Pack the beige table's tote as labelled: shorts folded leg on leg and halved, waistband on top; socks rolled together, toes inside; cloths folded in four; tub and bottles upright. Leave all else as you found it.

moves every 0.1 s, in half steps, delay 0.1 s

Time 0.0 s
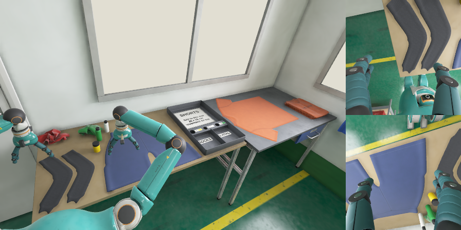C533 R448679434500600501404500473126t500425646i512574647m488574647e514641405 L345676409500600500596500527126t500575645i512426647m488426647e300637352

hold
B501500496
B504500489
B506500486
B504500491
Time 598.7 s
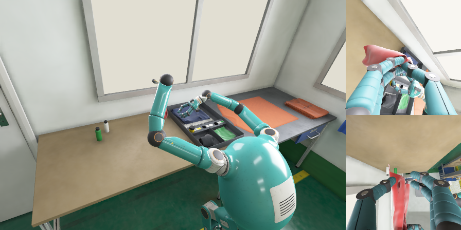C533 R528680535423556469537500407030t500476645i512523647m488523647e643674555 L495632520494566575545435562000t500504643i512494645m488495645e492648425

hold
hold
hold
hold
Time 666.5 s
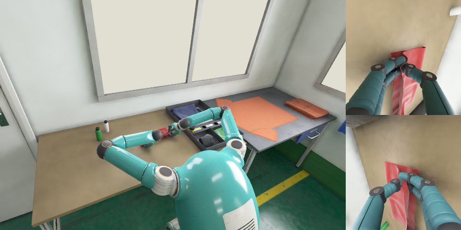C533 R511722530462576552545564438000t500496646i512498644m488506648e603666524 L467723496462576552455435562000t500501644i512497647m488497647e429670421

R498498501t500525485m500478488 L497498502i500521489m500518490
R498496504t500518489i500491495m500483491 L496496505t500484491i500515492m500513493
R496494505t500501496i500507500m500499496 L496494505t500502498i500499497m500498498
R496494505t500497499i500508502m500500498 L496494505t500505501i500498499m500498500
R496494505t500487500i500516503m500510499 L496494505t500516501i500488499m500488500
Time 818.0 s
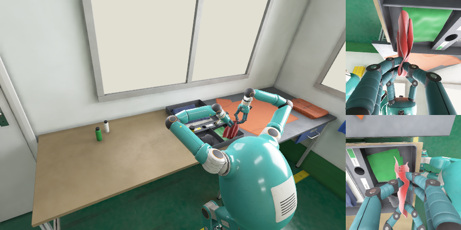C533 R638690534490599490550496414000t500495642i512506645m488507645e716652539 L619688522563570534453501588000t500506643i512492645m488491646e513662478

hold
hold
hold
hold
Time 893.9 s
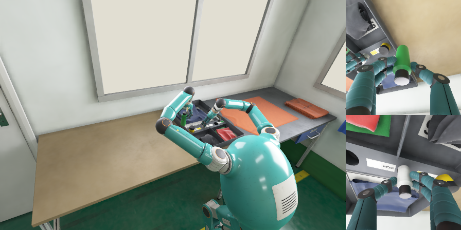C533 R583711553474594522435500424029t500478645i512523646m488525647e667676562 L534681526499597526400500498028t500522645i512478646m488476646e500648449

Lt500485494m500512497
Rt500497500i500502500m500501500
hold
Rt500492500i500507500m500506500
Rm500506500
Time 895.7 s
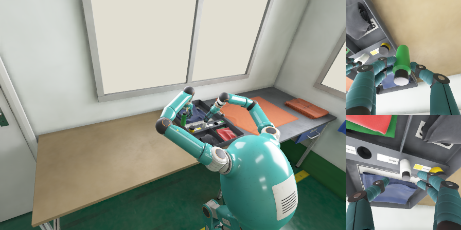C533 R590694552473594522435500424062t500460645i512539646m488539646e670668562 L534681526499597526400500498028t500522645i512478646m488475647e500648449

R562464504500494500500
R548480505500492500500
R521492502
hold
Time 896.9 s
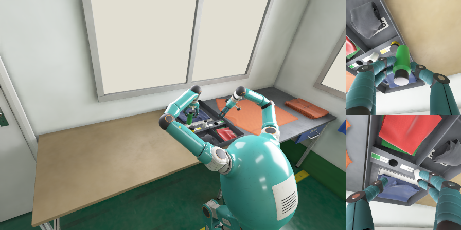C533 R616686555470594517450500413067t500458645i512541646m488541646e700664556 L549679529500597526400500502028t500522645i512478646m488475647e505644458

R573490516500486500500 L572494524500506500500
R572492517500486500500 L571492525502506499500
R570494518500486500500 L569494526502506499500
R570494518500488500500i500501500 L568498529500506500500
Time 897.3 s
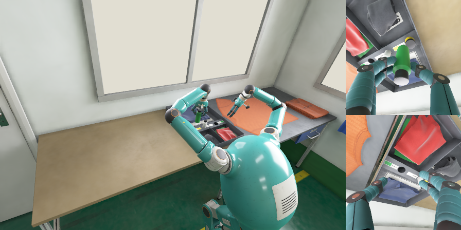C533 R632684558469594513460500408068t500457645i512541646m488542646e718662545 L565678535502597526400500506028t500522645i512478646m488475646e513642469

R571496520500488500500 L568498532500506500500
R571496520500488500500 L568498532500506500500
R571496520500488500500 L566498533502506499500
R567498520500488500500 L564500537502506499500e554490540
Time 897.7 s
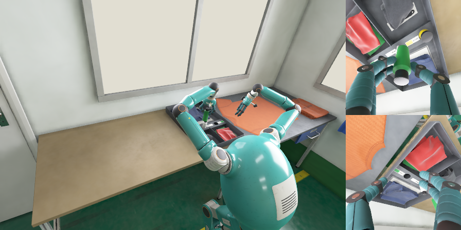C533 R648683562467594510469500405068t500457645i512542646m488542646e732654529 L580677542503597526401500511028t500522645i512478646m488475646e524641479

R550500518502490499500e524480455 L564504540500506500500
R531500512e512492476 L561510540500506500500
R515500507500498500500 L559516544502506499500
L555520544502506499500
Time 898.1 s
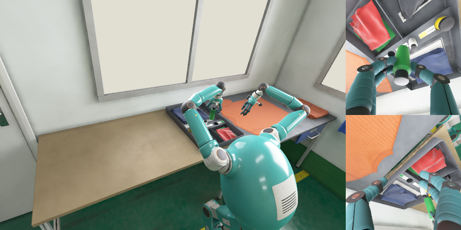C533 R656683565467594509474500404068t500457645i512542646m488542646e736650521 L596680552504597526401500516028t500522645i512478646m488475646e537641488

L552526544500506500500
L550528545501506502500
L550530548503506500500
L544530547502506499500
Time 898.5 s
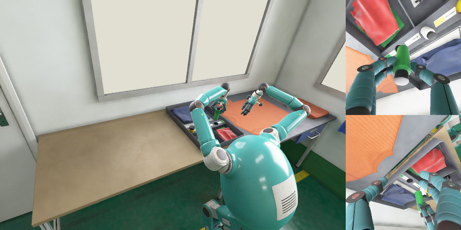C533 R656683565467594509473500404068t500457645i512542646m488542646e736650521 L607686562505597525402500521028t500522645i512478646m488475646e551645495

L530524535
L520516520
L510506510502502499500
hold
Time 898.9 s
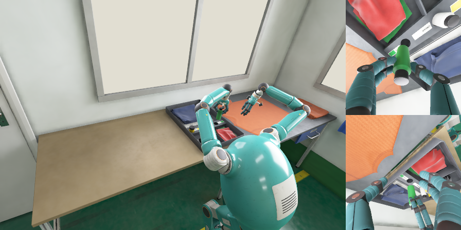C533 R656683565467594509473500404068t500457645i512542646m488542646e736650521 L611689567506597525403500522028t500522645i512478646m488475646e558648498

hold
hold
R502500499 L499506498
L496514498498500501500
L492524499
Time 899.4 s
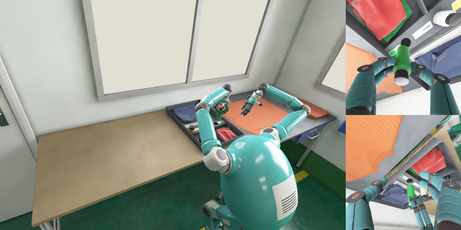C533 R656683565467594509473500404068t500457645i512542646m488542646e736650521 L611690566506597525403500522028t500522645i512478646m488475646e557648498

L492530499
L492530499498500501500
L492528499
L494522499
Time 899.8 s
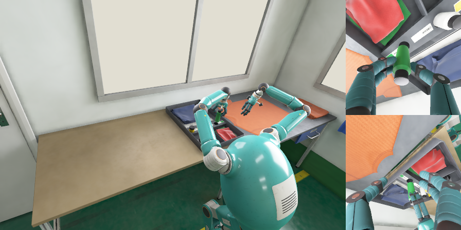C533 R656683565467594509473500404068t500457645i512542646m488542646e736650521 L609697566505597524403500522028t500522645i512478646m488475646e554651498

L496514498
L499506498
hold
hold
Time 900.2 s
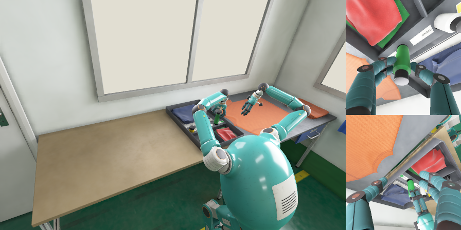C533 R656683565467594509473500404068t500457645i512542646m488542646e736650521 L608700566505597524403500522028t500522645i512478646m488475646e553652499

hold
L503502500
L504504502
L502506503
L500506500
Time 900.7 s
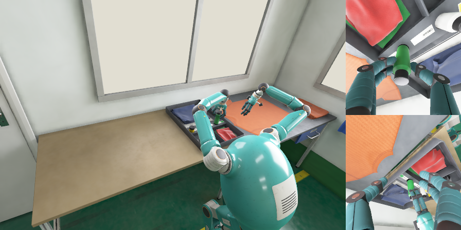C533 R656683565467594509473500404068t500457645i512542646m488542646e736650521 L609701566505597524403500522028t500522645i512478646m488475646e554653499

L500508500
L498508501
L500508500
L499508498
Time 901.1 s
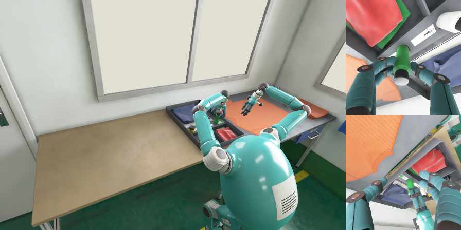C533 R656683565467594509473500404068t500457645i512542646m488542646e736650521 L609703566505597524403500522028t500522645i512478646m488475646e554654499

L499508498
L500508500
L500508500
L500508500
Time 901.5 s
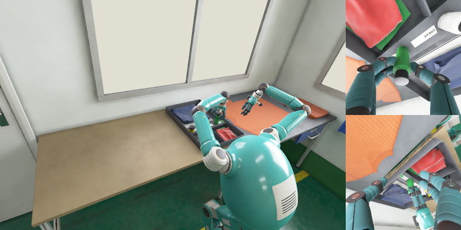C533 R656683565467594509473500404068t500457645i512542646m488542646e736650521 L609704566505597524403500522028t500522645i512478646m488475646e553655499

L500508500
L500508500
L500508500
L502508499
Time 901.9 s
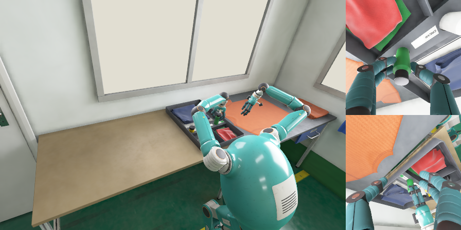C533 R656683565467594509473500404068t500457645i512542646m488542646e736650521 L609706566505597524403500522028t500522645i512478646m488475646e553656499

L502508499
L500508500
L500510500
L499510498
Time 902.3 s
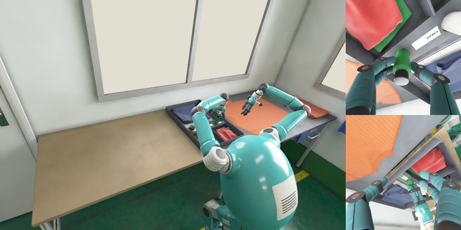C533 R656683565467594509473500404068t500457645i512542646m488542646e736650521 L609708566505597524403500522028t500522645i512478646m488475646e553657500

L499508498
L500506500
L500506500
L500500500
hold
L500500500
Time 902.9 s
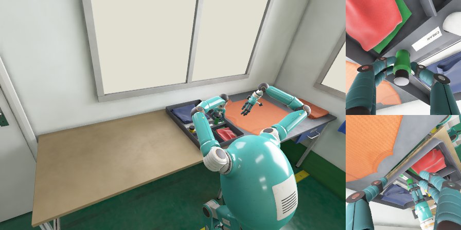C533 R656683565467594509473500404068t500457645i512542646m488542646e736650521 L609709566505597524403500522028t500522645i512478646m488476646e552657500

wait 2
Lt500490497i500507498m500509498
Lt500497499i500502499m500503499
Lt500501500i500499500m500499500
Lt500502500i500498500m500498500
Lt500503500i500497500m500497500
hold
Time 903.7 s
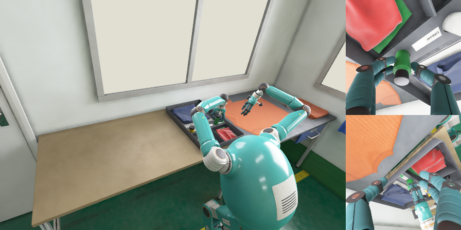C533 R656683565467594509473500404068t500457645i512542646m488542646e736650521 L609709566505597524403500522033t500525645i512476646m488473647e552657500

Li500498500m500498500
Lt500502500i500498500m500500499
Lt500506500i500494500m500496500
Lt500508500i500492500m500494500
Li500493501
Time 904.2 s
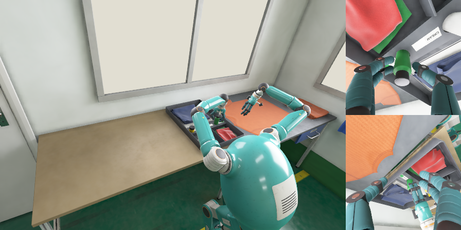C533 R656683565467594509473500404068t500457645i512542646m488542646e736650521 L609709566505597524403500522044t500531645i512470646m488470646e552657500

hold
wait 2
Lt500506501i500495500m500495501
L500498500
L500494500m500496500
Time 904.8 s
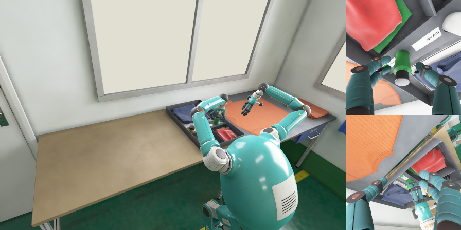C533 R656683565467594509473500404068t500457645i512542646m488542646e736650521 L609709566505597524403500522059t500539646i512463647m488463647e552657500

L500482500t500504500i500496500m500496500
L499466496t500504500i500495500m500495500
L499446491t500506500i500494500m500494500
L497432485t500504500
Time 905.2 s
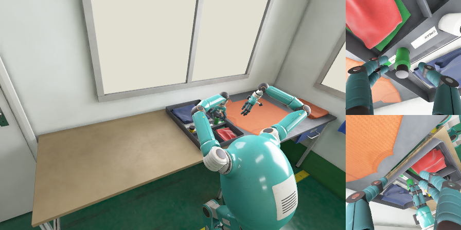C533 R656683565467594509473500404068t500457645i512542646m488542646e736650521 L608702565505597524403500522067t500543646i512458647m488458647e553653499

L493430473t500507500i500493500m500493500
L490434463500498500500t500505500i500495500m500495500
L488440457497494500500t500509500i500491500m500491500
L486444451494488499500t500505500i500495500m500495500
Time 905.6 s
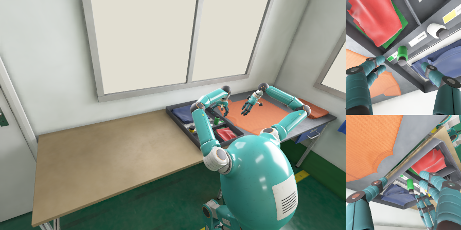C533 R656683565467594509473500404068t500457645i512542646m488542646e736650521 L606685556505597523402500519084t500551646i512450647m488450647e549645495

L485448446494482499500t500509500i500491500m500491500
L483452443493478500500t500504500i500496500m500496500
L479456441493476500500t500509499i500491499m500491499
L479458441492478499500t500503499i500497499m500497499
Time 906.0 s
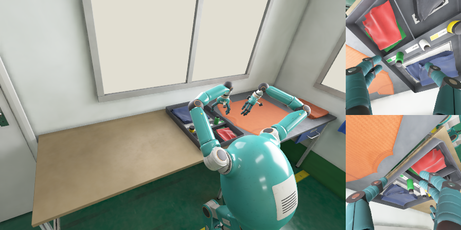C533 R656683565467594509473500404068t500457645i512542646m488542646e736650521 L602676545501598520400501505096t500557646i512444647m488444647e544637489

L478462439492478499500t500509500i500491500m500491500
L476468436493478500500t500502500i500498500m500498500
L476472433493480500500t500506501i500491500m500491500
L476474433493480500500t500502500i500498500m500498500
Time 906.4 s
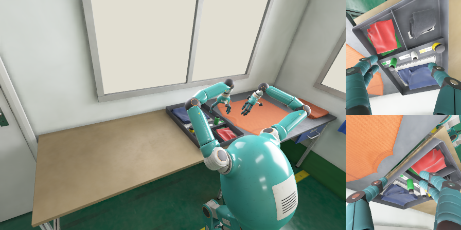C533 R656683565467594509473500404068t500457645i512542646m488542646e736650521 L597669531499599516401501488108t500563646i512438647m488438647e537632482

L473480433493482500500t500507501i500490500m500490500
L474486434493482500500t500503500i500498500m500498500
L482490451494486499500t500508500i500493500m500493500
L489494471497492500500
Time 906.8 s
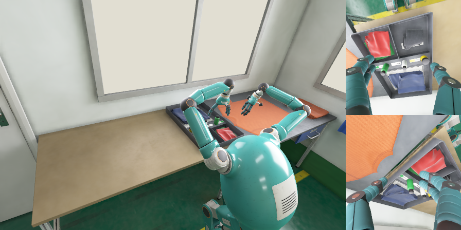C533 R656683565467594509473500404068t500457645i512542646m488542646e736650521 L591665517497599512403500475122t500570646i512431647m488431647e531629475

L496498488
L500500497497500500500
hold
hold
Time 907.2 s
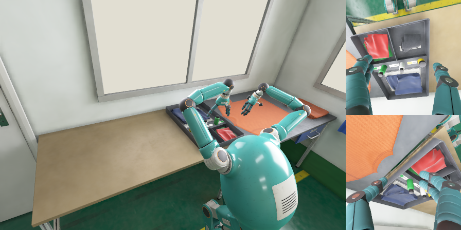C533 R656683565467594509473500404068t500457645i512542646m488542646e736650521 L591665515497599510403500474126t500574646i512427647m488427647e530629474

hold
hold
hold
hold
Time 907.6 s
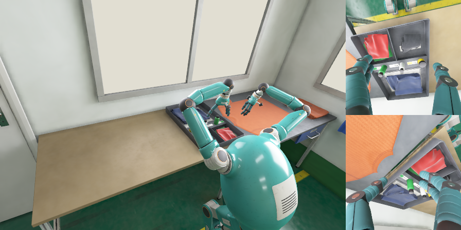C533 R656683565467594509473500404068t500457645i512542646m488542646e736650521 L591665516497599510403500474126t500574646i512427647m488427647e530629474

hold
hold
hold
hold
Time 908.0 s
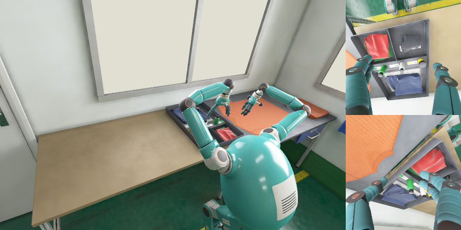C533 R656683565467594509473500404068t500457645i512542646m488542646e736650521 L591665516497599510403500474126t500574646i512427647m488427647e530629474

done
